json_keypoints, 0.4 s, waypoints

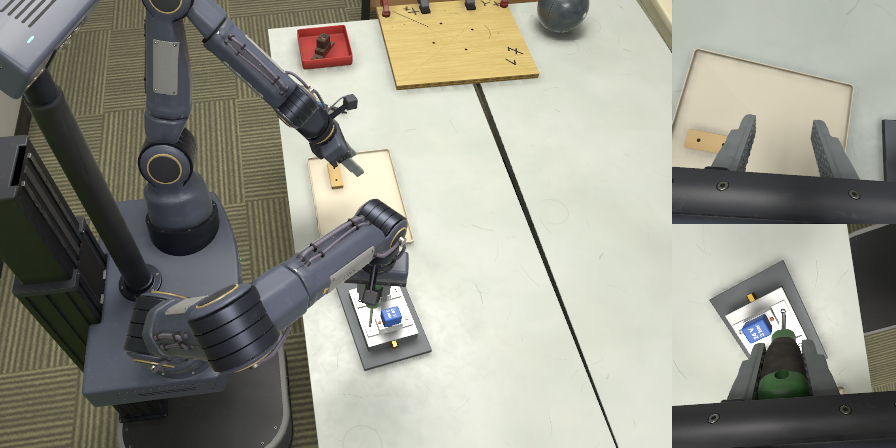R 441 -151 197, 0 0 -100, -98 21 0, 31. L 458 206 166, 54 1 -84, 14 -99 8, 51. Base. Camera 301 -703 1220, 7 57 -82, 99 -13 0
{"right": {"points": [440.6, -151.6, 317.1, 465.7, -156.5, 197.1, 415.4, -145.7, 197.1]}, "left": {"points": [392.9, 205.5, 266.7, 462.6, 171.6, 168.6, 453.0, 241.3, 163.1]}, "base": [0.0, 0.0, 0.000]}

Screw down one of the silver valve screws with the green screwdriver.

{"right": {"points": [440.3, -151.1, 310.9, 450.0, -156.1, 191.0, 431.5, -146.2, 190.9]}, "left": {"points": [392.8, 206.3, 266.8, 462.6, 172.5, 168.6, 453.0, 242.2, 163.2]}, "base": [0.0, 0.1, 0.000]}
